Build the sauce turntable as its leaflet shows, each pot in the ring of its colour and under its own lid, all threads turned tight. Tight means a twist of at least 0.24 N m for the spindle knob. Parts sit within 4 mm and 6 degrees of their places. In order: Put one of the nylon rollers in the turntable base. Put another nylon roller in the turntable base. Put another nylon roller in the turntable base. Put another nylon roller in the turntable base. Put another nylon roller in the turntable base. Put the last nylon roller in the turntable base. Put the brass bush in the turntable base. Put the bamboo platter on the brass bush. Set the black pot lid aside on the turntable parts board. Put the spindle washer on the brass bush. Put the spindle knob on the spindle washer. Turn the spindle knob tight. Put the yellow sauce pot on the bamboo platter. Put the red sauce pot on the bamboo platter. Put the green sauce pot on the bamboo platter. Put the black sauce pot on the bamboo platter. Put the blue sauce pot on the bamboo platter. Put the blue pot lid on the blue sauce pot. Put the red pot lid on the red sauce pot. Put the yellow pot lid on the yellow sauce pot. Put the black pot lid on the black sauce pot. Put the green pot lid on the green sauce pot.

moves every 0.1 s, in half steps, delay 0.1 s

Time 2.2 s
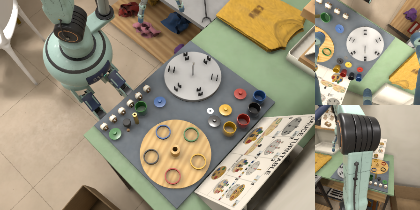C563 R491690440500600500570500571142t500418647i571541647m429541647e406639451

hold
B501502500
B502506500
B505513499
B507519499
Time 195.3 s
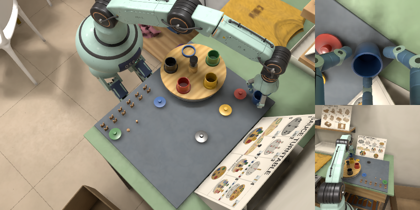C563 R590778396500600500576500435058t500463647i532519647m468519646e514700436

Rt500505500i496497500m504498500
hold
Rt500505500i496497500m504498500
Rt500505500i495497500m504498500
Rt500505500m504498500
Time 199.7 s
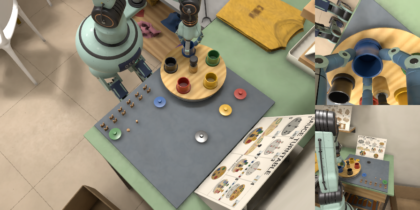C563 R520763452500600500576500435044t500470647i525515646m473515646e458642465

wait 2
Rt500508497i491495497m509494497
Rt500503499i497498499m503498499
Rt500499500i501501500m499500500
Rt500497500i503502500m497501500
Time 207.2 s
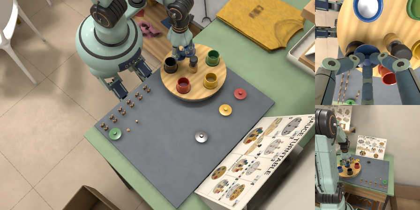C563 R513750440499600499551499414010t500486647i511506647m489506646e447640469

R543508576
R528514550
R515512526
R507506510t500509496i489492494m509494495
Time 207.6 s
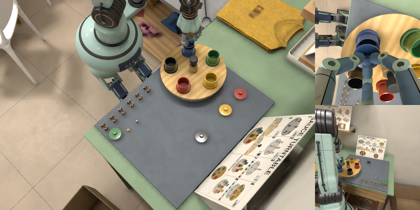C563 R520752451500600499552500414010t500486647i511506647m489506646e450640467

Rt500508496i491493495m507495496
hold
hold
R500502500
R499504497
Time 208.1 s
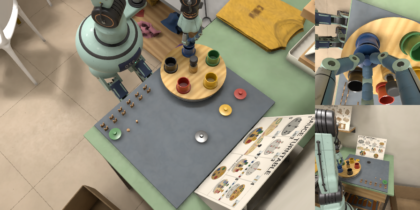C563 R520753452500600500552500414010t500486647i511506647m489506646e451640467

R499506497
R500508500
R500512500
R500516500
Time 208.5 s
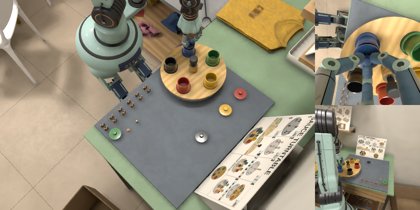C563 R520754451500600500552500414010t500486647i511506647m489506646e452640467

R500516500
R500512500
hold
hold
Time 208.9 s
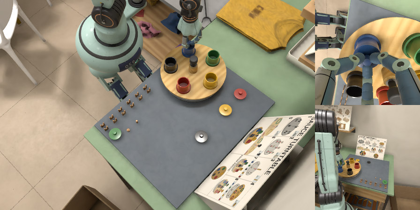C563 R520757451500600500552500414010t500486647i511506647m489506646e454641466

Rt500506497i493494496m506496497
R500502500t500502499i497498499m502499499
Rt500499500i501501500m499501500
Rt500497500i503502500m497502500
Rt500495500i505502500m496502500
Rt500492500i508504499m493504500
Rt500495500i506503499m495503500
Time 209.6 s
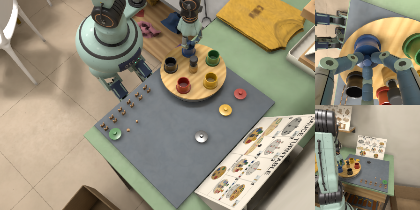C563 R520757451500600500552500414019t500482647i515508647m486508646e454641466

Rt500498500i503502500
R500498500
R500494500
R500490500
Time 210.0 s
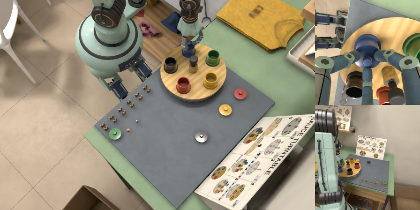C563 R520757451500600500552500414028t500478647i519511647m481511646e453641466

R500484500
R503476499
R515468487
R534466469500498500500
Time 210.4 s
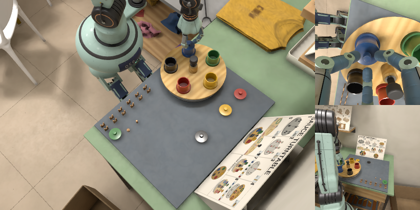C563 R520753451500600500552500414027t500478647i519511647m481511646e451640467

R562478444
R584492424500498500500
R595502415500496500500
R599508411500496500500
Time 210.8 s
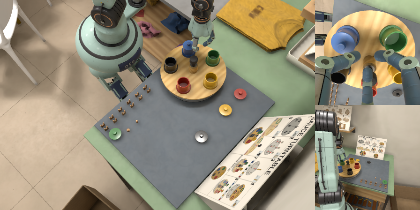C563 R535748438500600501553501415027t500478647i519511647m481511646e466645461

R596516412498496499500
R596524412498496499500
R595534415
R590548420499496497500
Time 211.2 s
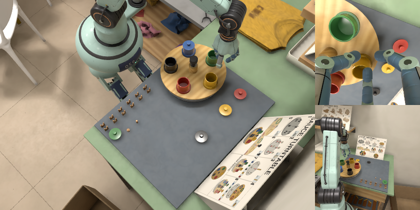C563 R556752418499600501556501417027t500478647i519511647m481511646e487658450

R576564433
R559578445
R536572468496498498500
R515554487
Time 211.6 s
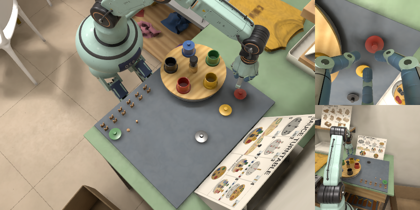C563 R571766405499600501557501418027t500478647i519511647m481511646e501674441

R503530497
R501512498
hold
hold
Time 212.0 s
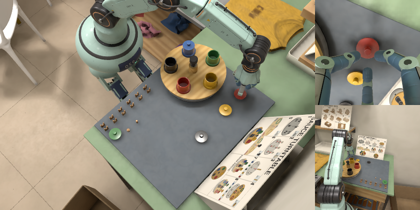C563 R572772403500600500558500418027t500478647i519511647m481511646e502676441

hold
R501514503500488500500
R501528503500478500500
R500534500501486498500
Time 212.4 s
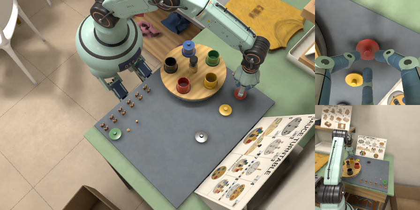C563 R573775404500600500564500423027t500478647i519511647m481511646e503677440

R500534500
R500526500500498500500
R500518500
hold
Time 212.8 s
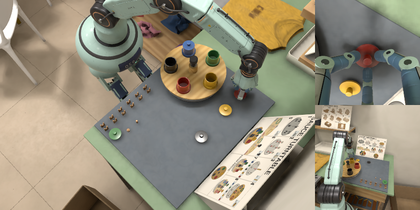C563 R573781404500600500566500425027t500478647i519511647m481511646e504679439

hold
hold
Rt500505500i495497500m504498500
hold
Rt500506500i495497500m504498500
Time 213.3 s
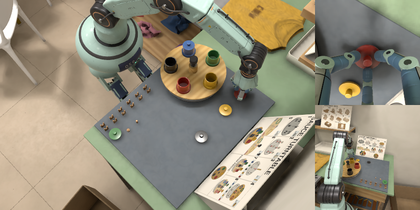C563 R573781404500600500566500425023t500481647i517510647m483510646e504679439

Rt500506500i494497499m504497500
Rt500505500i495497500m504497500
Rt500506500i495497500m504497500
Rt500502499i498499499m502499499
